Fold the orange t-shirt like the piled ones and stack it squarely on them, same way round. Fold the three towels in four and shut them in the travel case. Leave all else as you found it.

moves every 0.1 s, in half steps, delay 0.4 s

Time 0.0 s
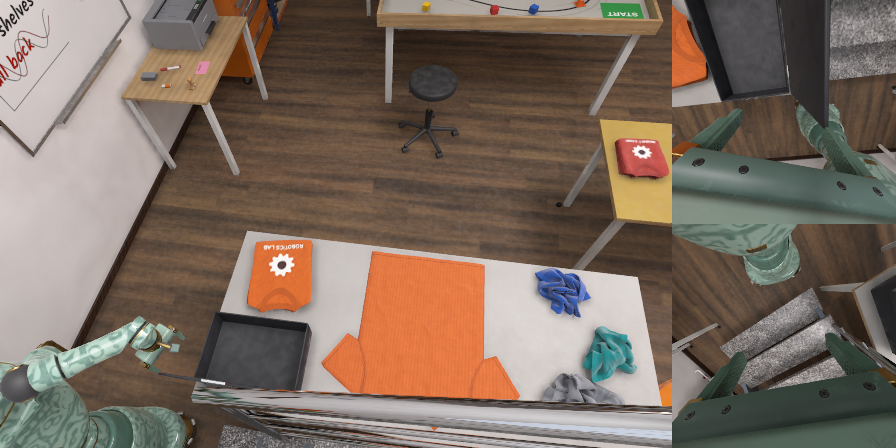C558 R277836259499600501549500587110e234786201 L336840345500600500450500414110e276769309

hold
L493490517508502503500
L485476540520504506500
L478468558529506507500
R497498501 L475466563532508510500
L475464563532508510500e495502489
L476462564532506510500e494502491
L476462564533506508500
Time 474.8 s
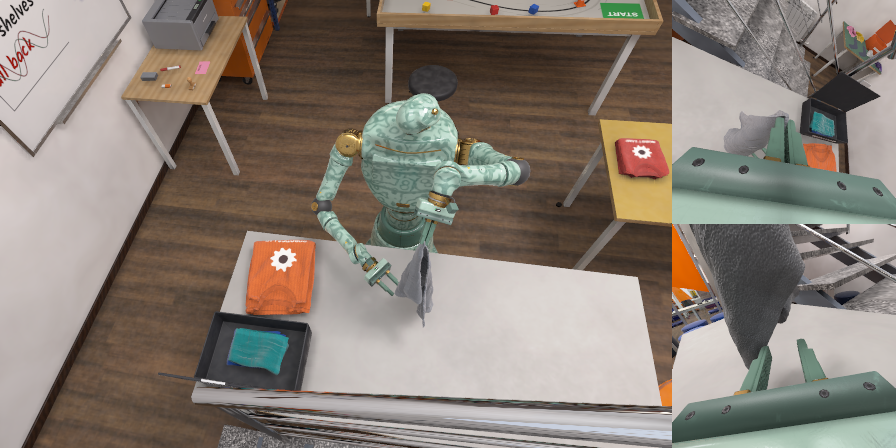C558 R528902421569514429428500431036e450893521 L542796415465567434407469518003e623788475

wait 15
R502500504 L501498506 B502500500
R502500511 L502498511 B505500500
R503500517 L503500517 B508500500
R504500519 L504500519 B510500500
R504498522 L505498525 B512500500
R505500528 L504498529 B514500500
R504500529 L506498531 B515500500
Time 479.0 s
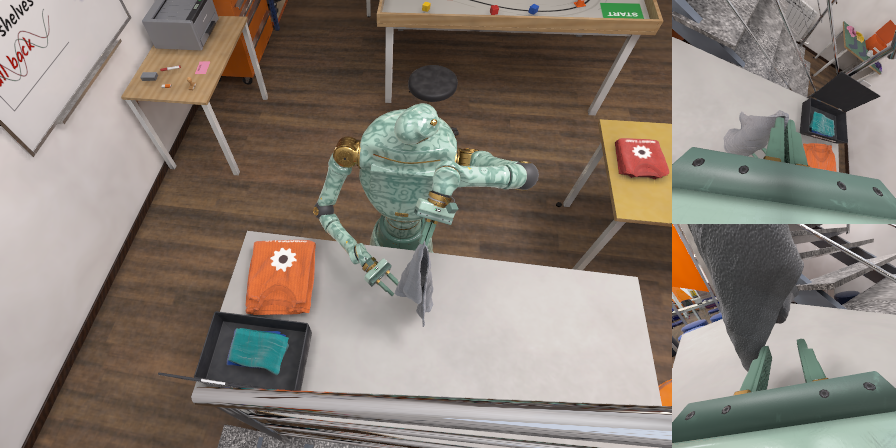C558 R528902421569514429428500431036e452901521 L542796415465567434407469518003e627785468

R495506475493488493500e519498479
R500504476493486493500
R513502473494486494500
R524502468494488494500
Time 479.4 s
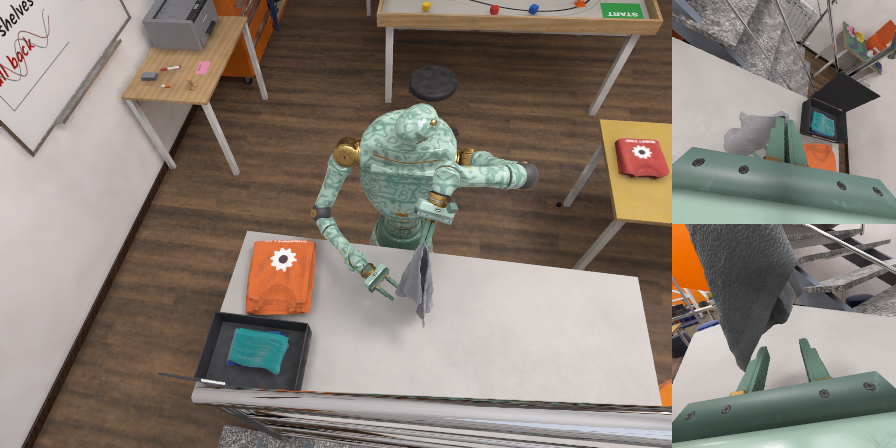C558 R528904417575509435435501424042e449898516 L542796415465567434407469518003e627785468

R530500467494488494500
R528500468494488494500
R528500468496488495500
R525500473497488493500
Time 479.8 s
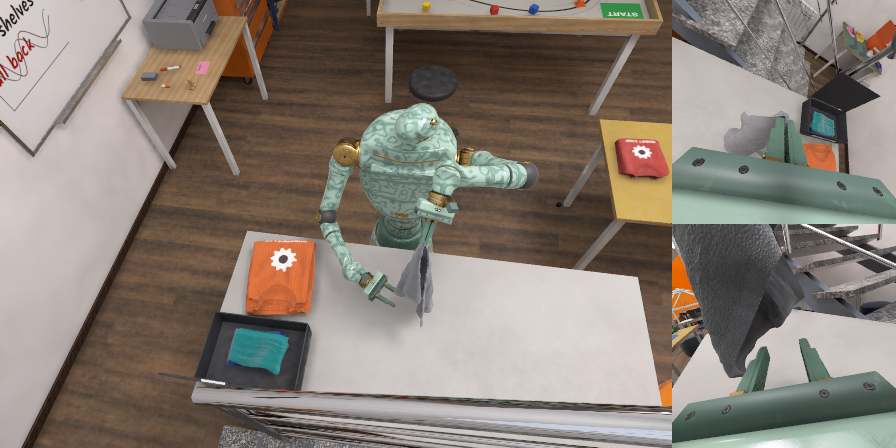C558 R529905411582502442442500418042e455898511 L542796415465567434407469518003e627785468

R516500484
hold
hold
hold
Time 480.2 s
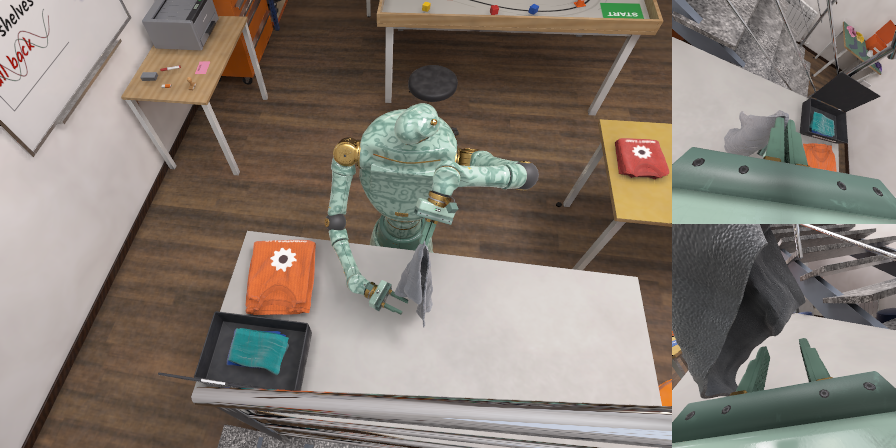C558 R535905404586496450450500414042e466896501 L542796415465567434407469518003e627785468

hold
hold
hold
hold
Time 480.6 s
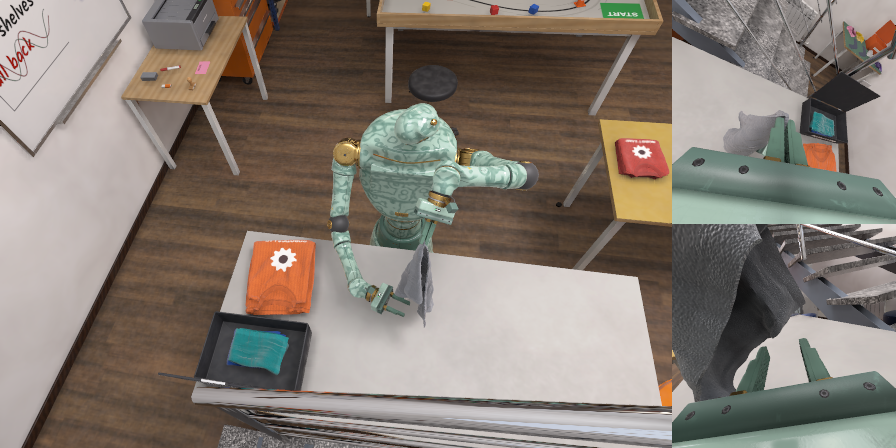C558 R536905402587494451451500413042e469894498 L542796415465567434407469518003e627785468

hold
hold
hold
hold
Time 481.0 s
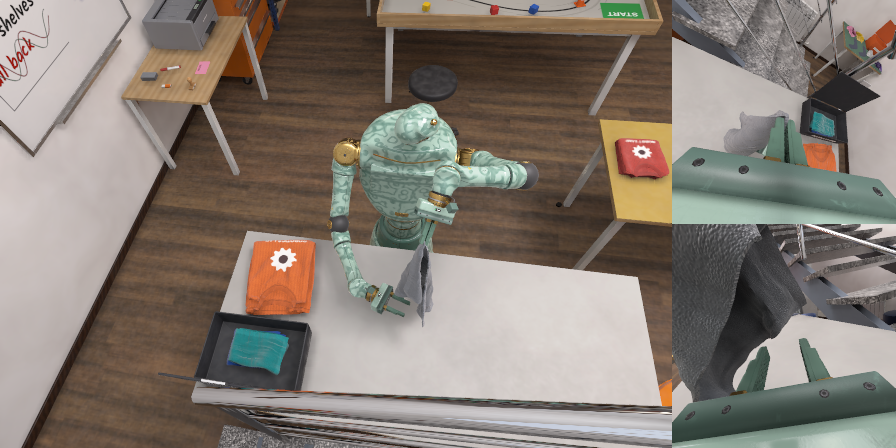C558 R536905402587494451451500413042e469894498 L542796415465567434407469518003e627785468

hold
hold
hold
hold
hold
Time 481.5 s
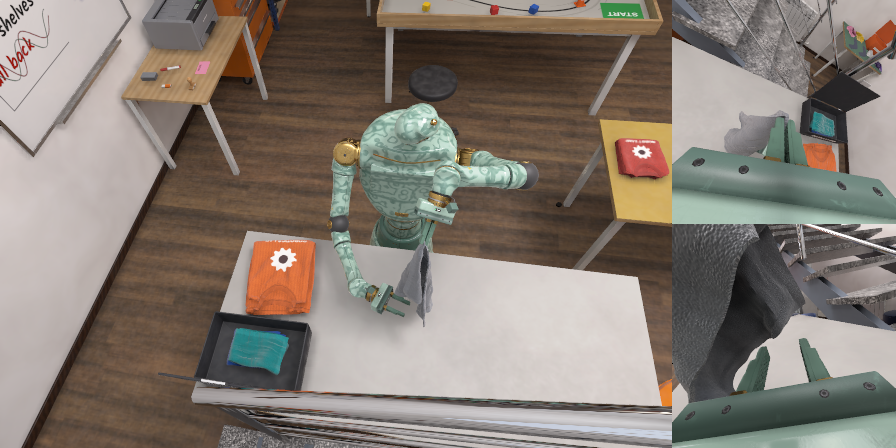C558 R536905402587495451451500413042e469894498 L542796415465567434407469518003e627785468

hold
hold
hold
hold
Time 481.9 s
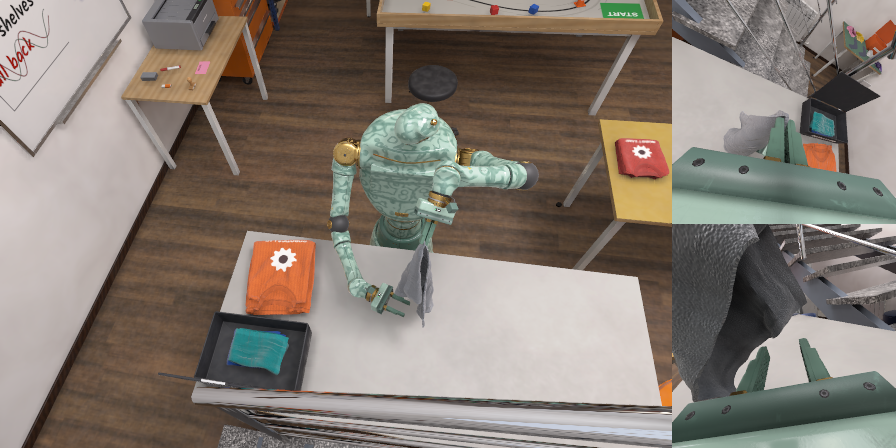C558 R536905402587495451451500413042e469894498 L542796415465567434407469518003e627785468

hold
hold
hold
hold
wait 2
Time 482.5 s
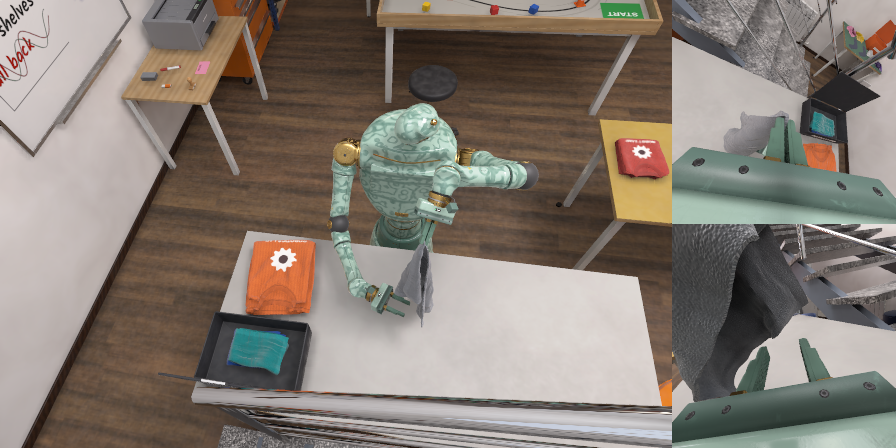C558 R536905402587495451451500413042e469894498 L542796415465567434407469518003e627785468

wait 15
R515494496500500500508
R529488488
R538486487
R535488487
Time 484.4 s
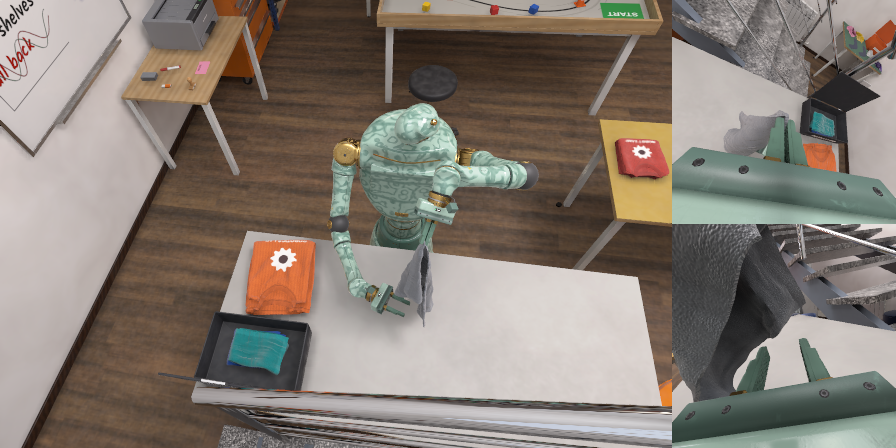C558 R536905402587495451451500413042e469894498 L542796415465567434407469518003e627785468

R529492488
R522494488
R519496489
R521498490
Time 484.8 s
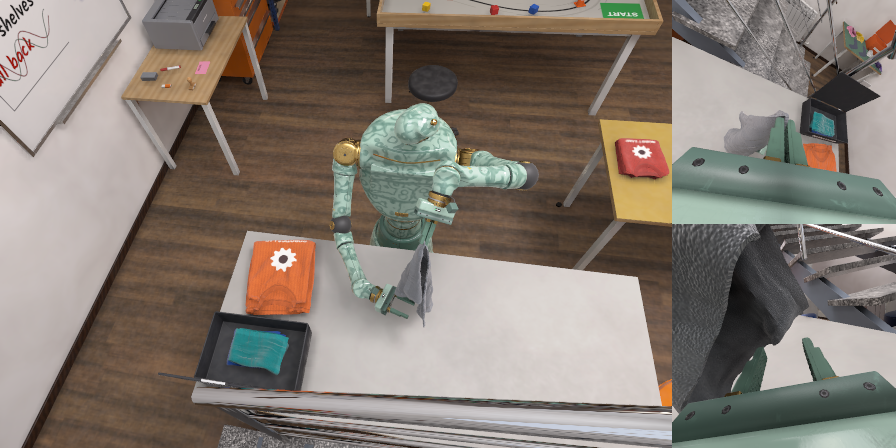C558 R541903400587494451451500413050e472893495 L542796415465567434407469518003e627785468

R521498490
R519498489
R512498493
hold
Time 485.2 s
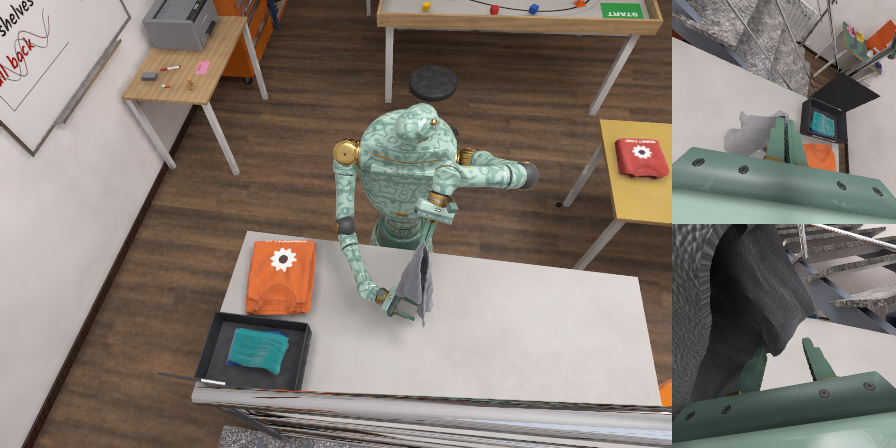C558 R546902398587494451451500413050e477891492 L542796415465567434407469518003e627785468

hold
hold
hold
hold
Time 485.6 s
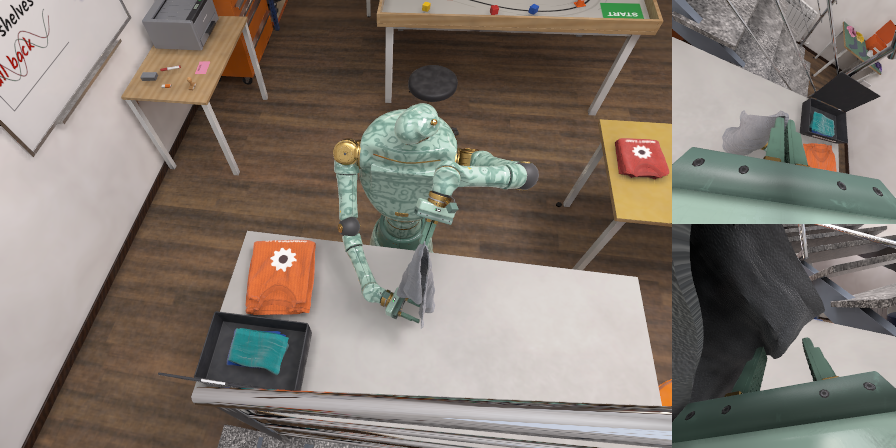C558 R550902396587494451451500413050e481888490 L542796415465567434407469518003e627785468

R500500500500500500490
R502498501
R503496502500500500490
R506498502500500500490
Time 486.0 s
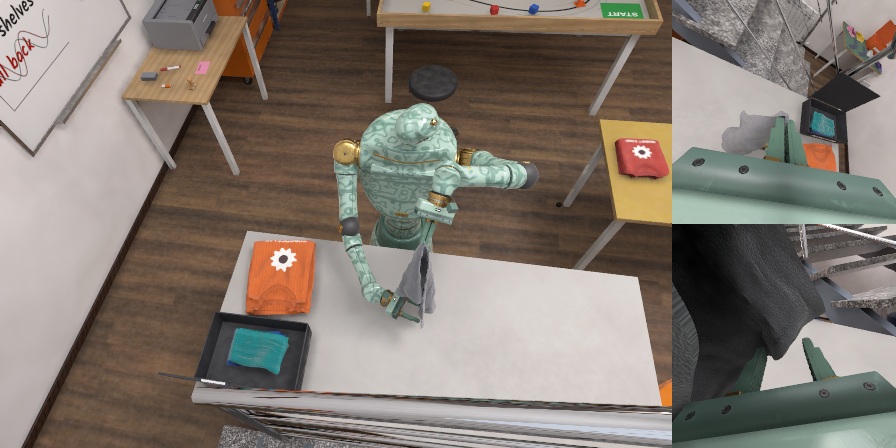C558 R550902396587495451451500413050e481888490 L542796415465567434407469518003e627785468

R506498502500500500490
R506496502500500500490
R505498503
R503498502
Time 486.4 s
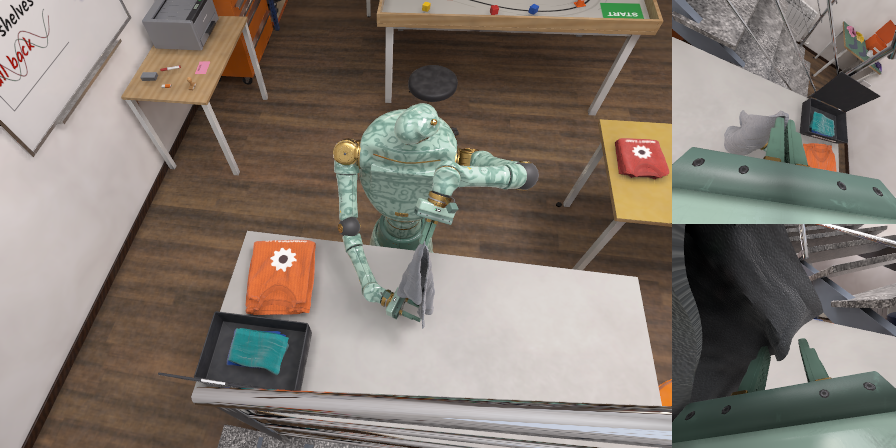C558 R551902396587495451451500413040e481888490 L542796415465567434407469518003e627785468

hold
R500498500500500500490
hold
R502498501500500500495
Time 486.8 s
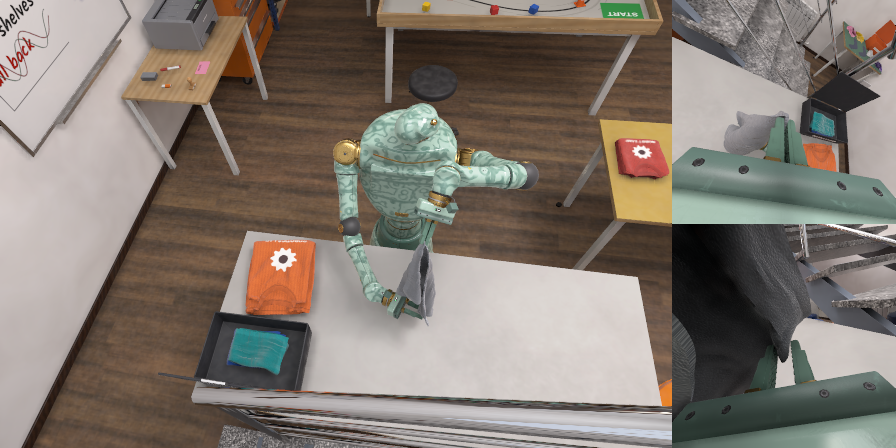C558 R552902396587495451451500413020e481889490 L542796415465567434407469518003e627785468

R501498503500500500495
hold
hold
R500500500
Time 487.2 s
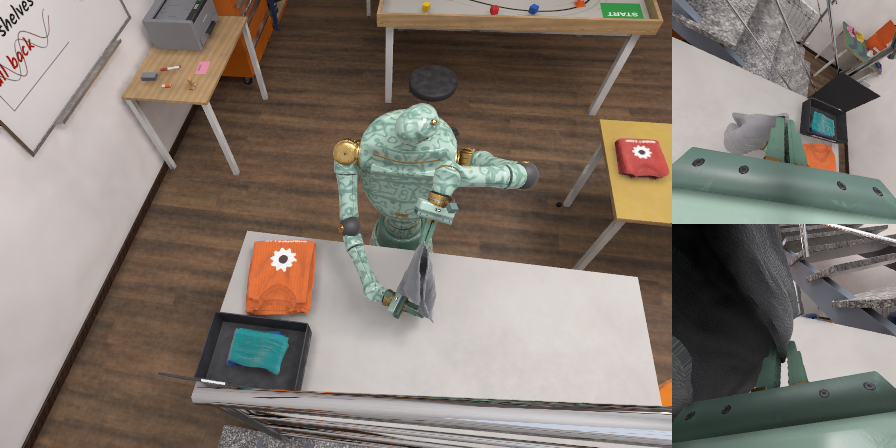C558 R552901396587495451451500413010e482888490 L542796415465567434407469518003e627785468

R500500500500500500490
hold
hold
hold
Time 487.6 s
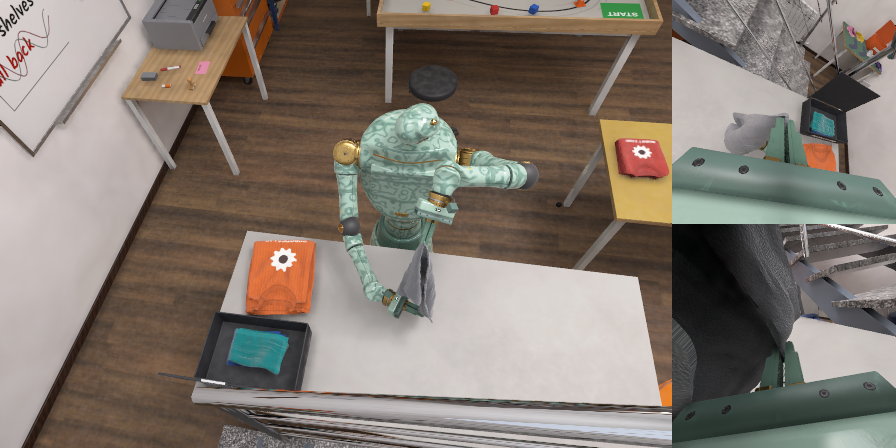C558 R552901396587495451451500413004e481889490 L542796415465567434407469518003e627785468

hold
hold
hold
hold
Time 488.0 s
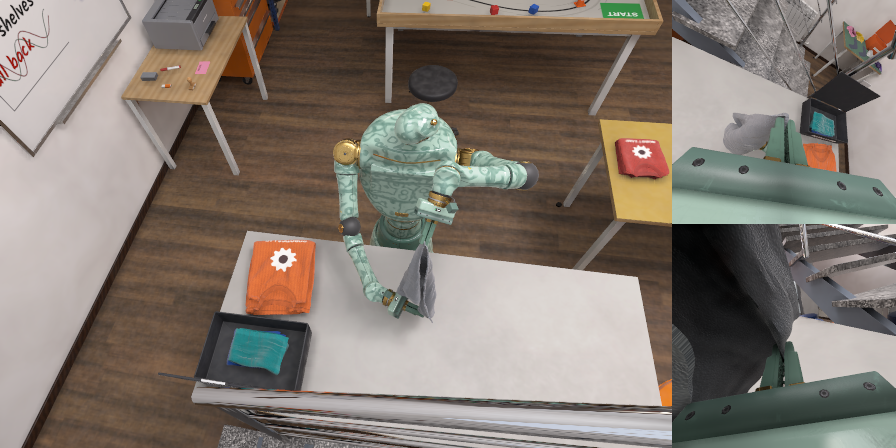C558 R552902396587495451451500413004e481889490 L542796415465567434407469518003e627785468

hold
hold
hold
hold
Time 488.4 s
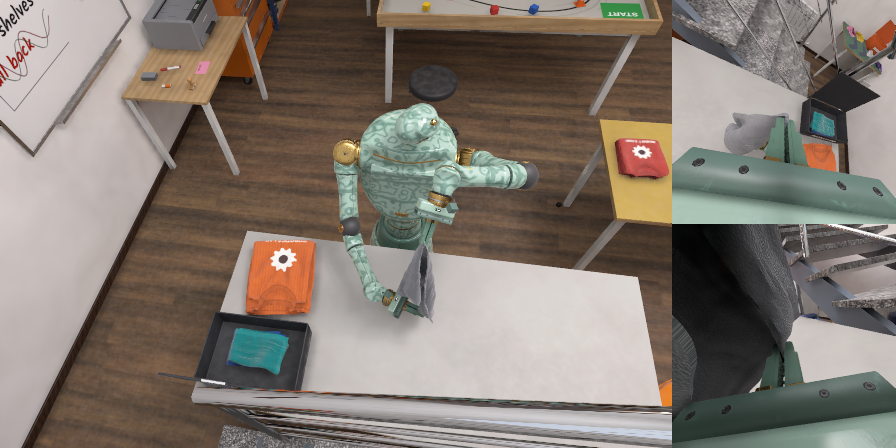C558 R552901396587495451451500413004e481888490 L542796415465567434407469518003e627785468

hold
hold
hold
hold
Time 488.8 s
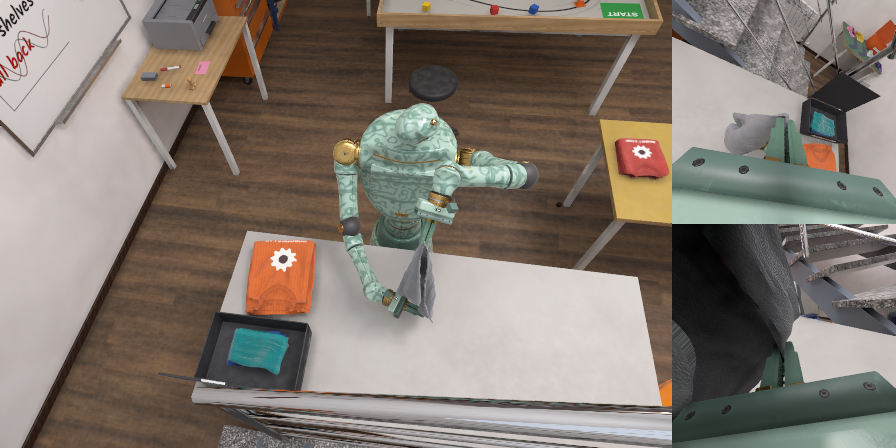C558 R552901396587495451451500413004e481888490 L542796415465567434407469518003e627785468

hold
hold
hold
R482492509501498506500 L506502502499508497500
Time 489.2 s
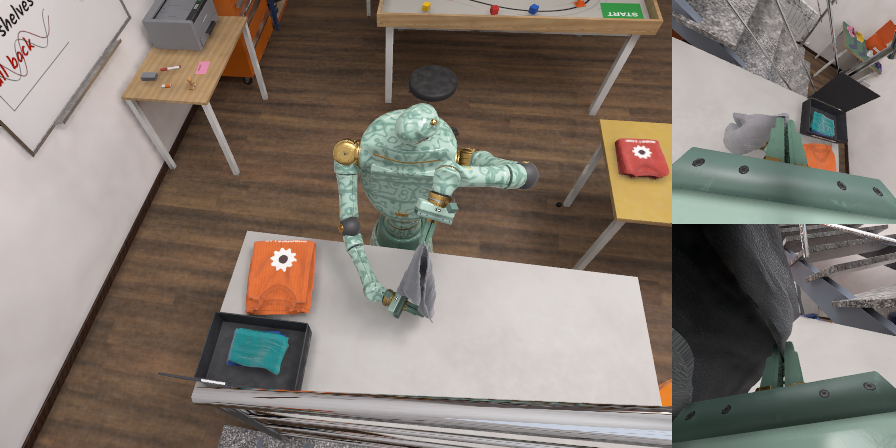C558 R552901396587495451451500413004e481889490 L542796415465567434407469518003e627785468

R461486519503496509500 L513508502501518496500
R452486525505496511500 L516510501501522496500
R453486524505496511500 L516510501499520494500
R454484525505496511500 L516510501499520494500
R453482524505496511500 L514510500499522494500
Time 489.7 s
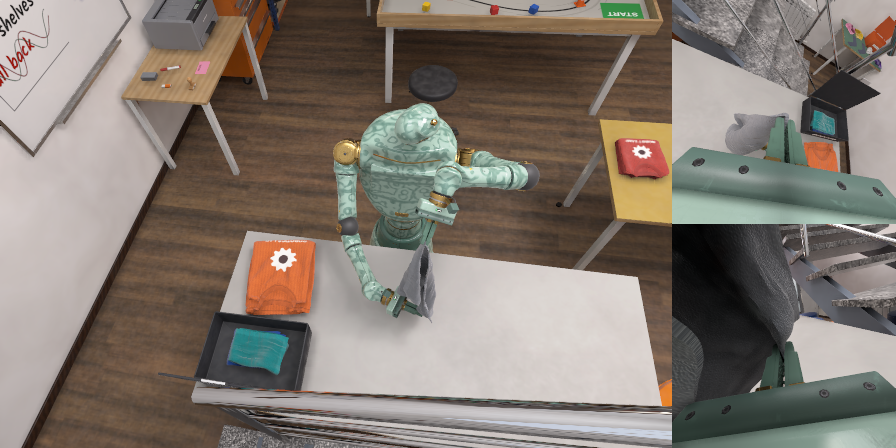C558 R549900397588497452452500412004e479889490 L543796415464567435407470522003e628785467

R454484525505496511500 L514510500500522493500
R454484525505494511500 L514510500500522493500
R453484524505494511500 L516508501501522496500
R453484524507494512500 L516510501501522496500
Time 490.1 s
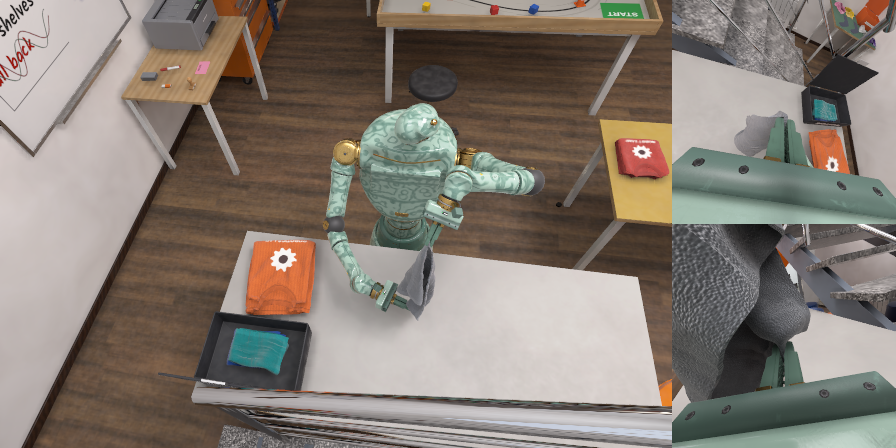C558 R539898402589506454454500411004e465889494 L546798415456568441410474536003e633791466

R454478525507494514500 L518516502499524494500
R455470528506494516500 L520524506498528492500
R456466530505494518500 L522528507498528492500
R454466532507494519500 L522528507501528491500
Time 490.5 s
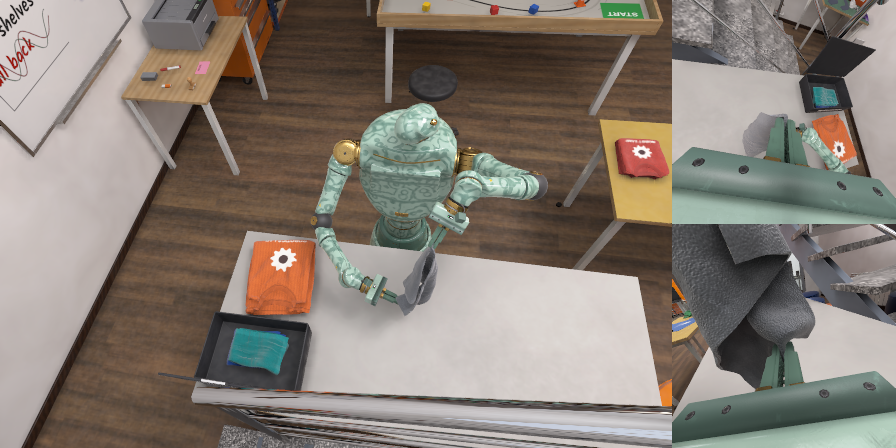C558 R529895407589515457457500410004e452885496 L549801415450570449416477550003e637795465

R454466529508494517500 L520528506501528491500
R454466529508494517500 L519528508498528492500
R456468530507492519500 L520528506498528492500
R456466530507492519500 L522528507501528491500
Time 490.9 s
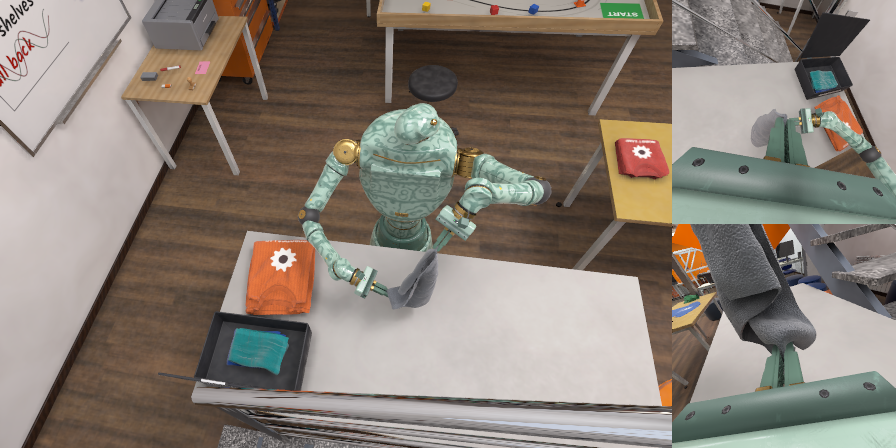C558 R520889413588528461460499408004e439877498 L554806415445573458426482565003e641801464

R454466529508494517500 L522528507501528491500
R454468529508494517500 L522526507498528492500
R456468530508494517500 L520528506498528492500
R456466530507494519500 L520528506500528493500
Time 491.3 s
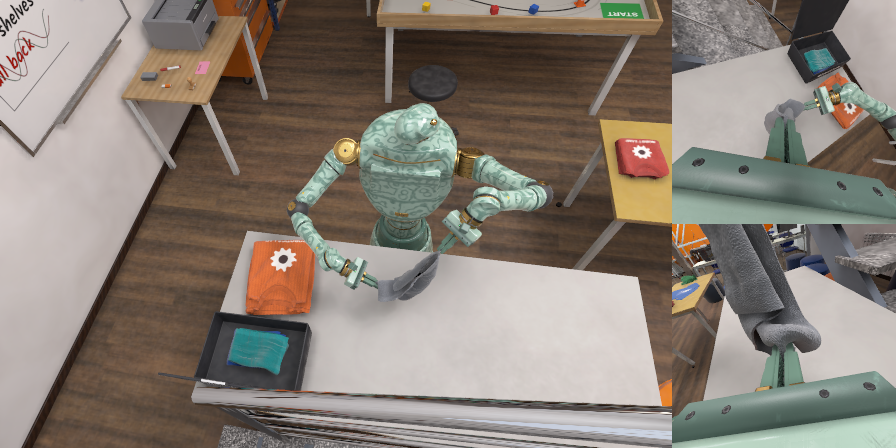C558 R510882419585541466464499407004e429867500 L558812416443576470440487579003e644807463

R454466529507494519500 L522528507501528491500
R454468529508492517500 L520528509499528490500
R459468528507494519500 L518534509498526492500
R465470527505494521500 L514542512498524492500
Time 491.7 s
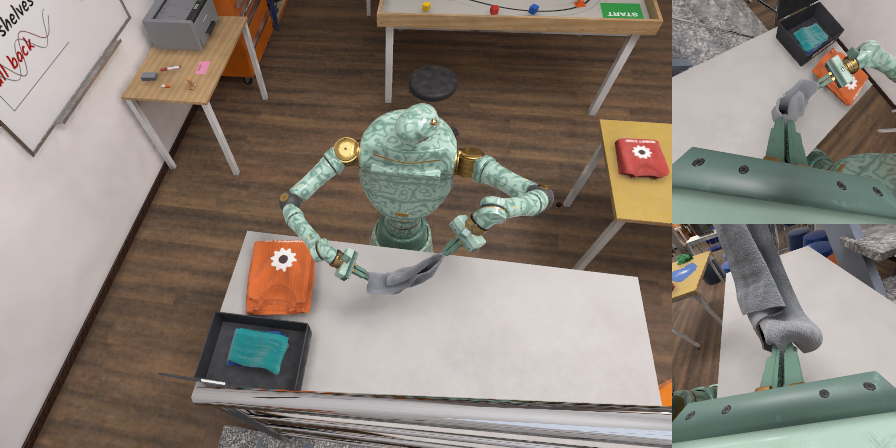C558 R500875425580553472467500406004e422857503 L562818417442579481457490590003e646811463

R466472525505494521500 L514546512497522491500
R466472525505494521500 L513546513496522492500
R465472527505494521500 L513546513497524493500
R467470528505494521500 L513546513498524492500
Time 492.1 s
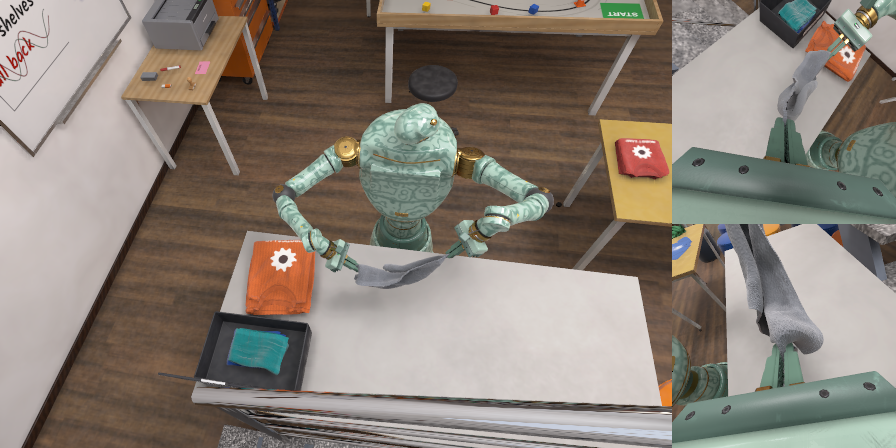C558 R491868431573565477471500404004e418848506 L566825419445583491474493596003e647815462

R466472525505496521500 L512546511497524491500
R466472525505496521500 L512546511497524491500
R466472525505494521500 L514544512497522493500
R466470525505494521500 L513544513497522493500
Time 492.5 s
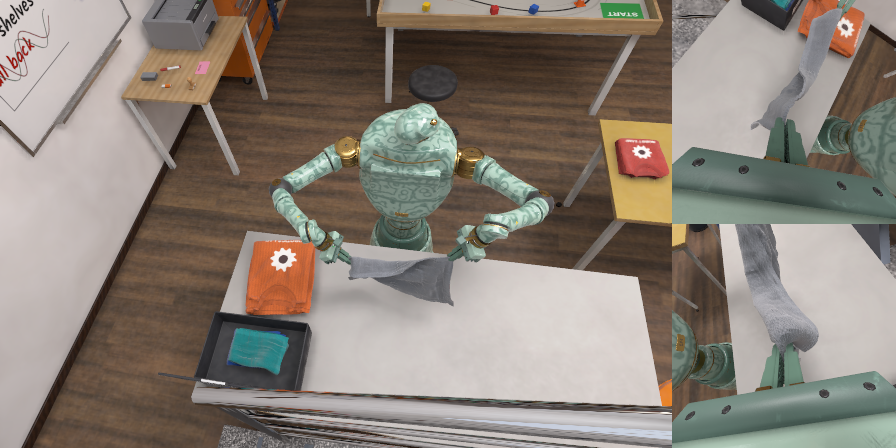C558 R485864436564574482474499403004e415841507 L569834421448585497488496599003e649820462

R466470525505494521500 L514546512497524491500
R469474525505496521500 L511542512497522491500
R480484515503496514500 L506526509499514494500
R493492507501498506500
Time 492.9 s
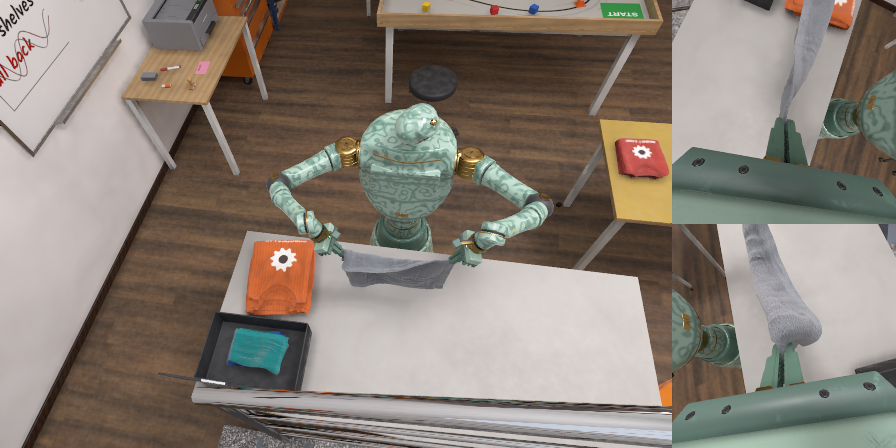C558 R477857442552585488478499403004e414833508 L571845423454588504507499600003e650824462

L502500501
hold
hold
hold
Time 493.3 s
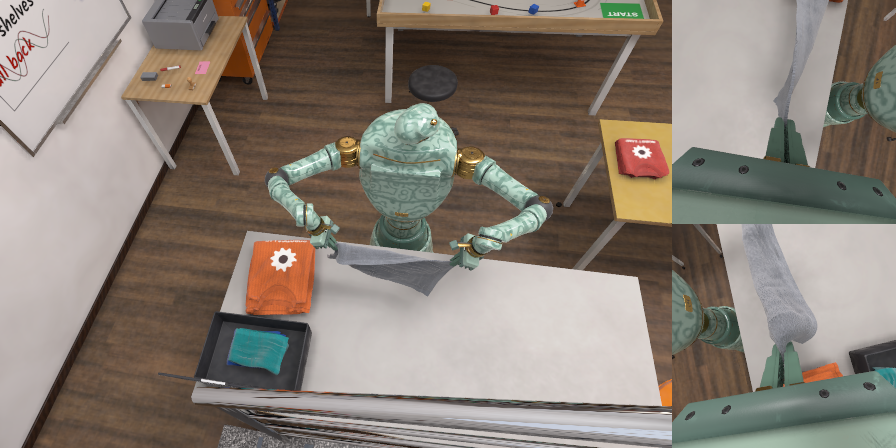C558 R471853445542591491481499402004e414827509 L573852425459591508519500598003e651827462

hold
R502500501500498500500
hold
hold
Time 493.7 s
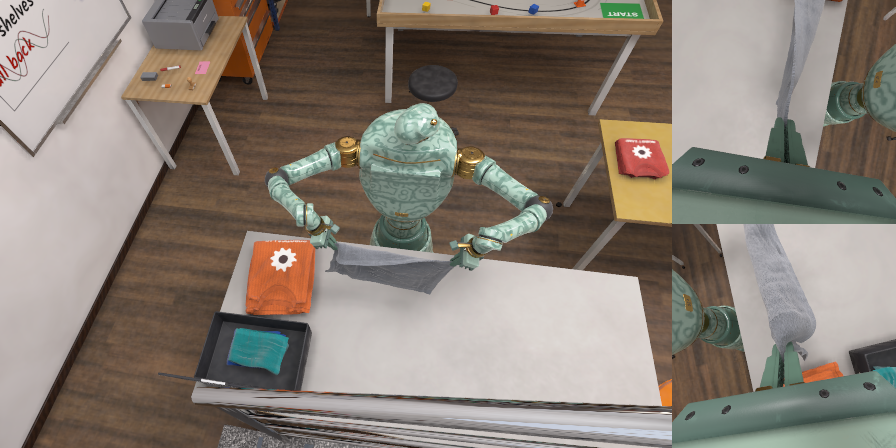C558 R471853445541591491480500402004e414827509 L573852425459591508519500598003e651827462

hold
R499498502
hold
hold
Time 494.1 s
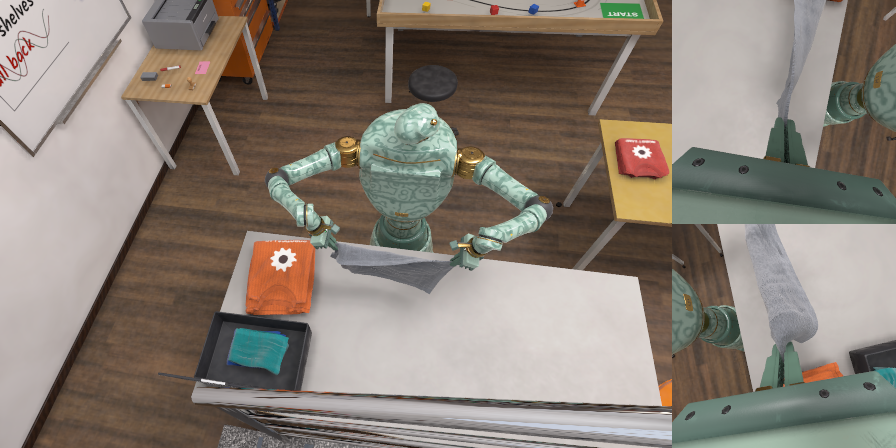C558 R471853445541591492481500402004e414827509 L573852425459591508519500598003e651827462

hold
hold
hold
hold
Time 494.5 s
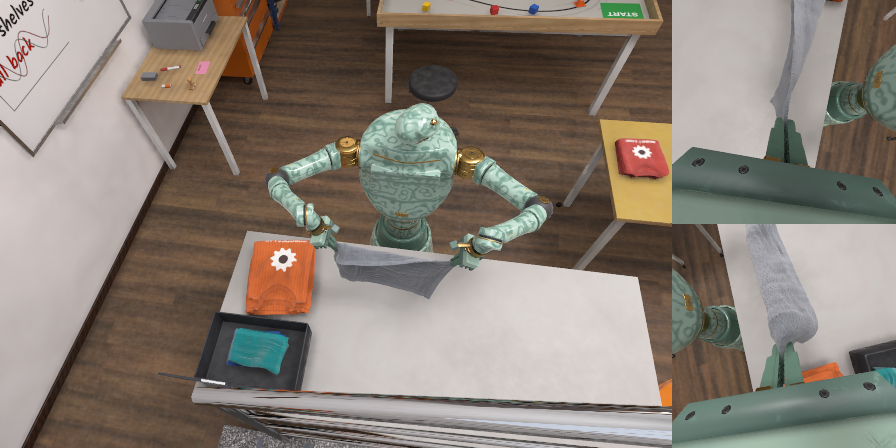C558 R471853445541591492481500402004e414827509 L573852425459591508519500598003e651827462

hold
hold
hold
hold
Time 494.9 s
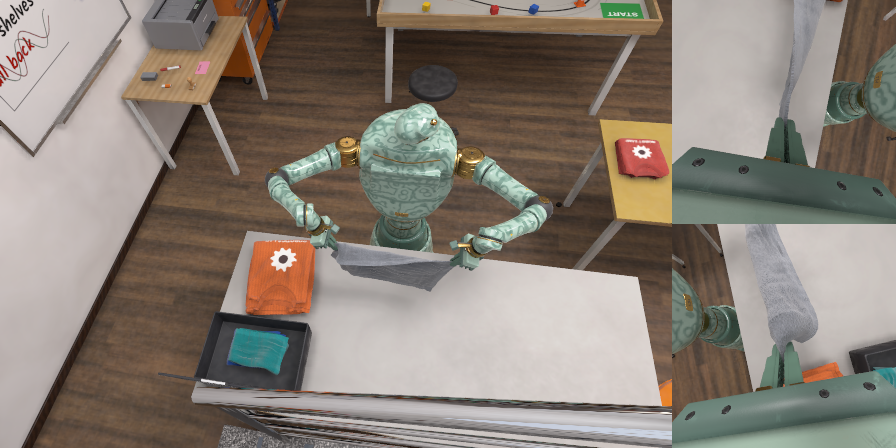C558 R471853445541591492481500402004e414827509 L573852425459591508519500598003e651827462

hold
hold
hold
hold
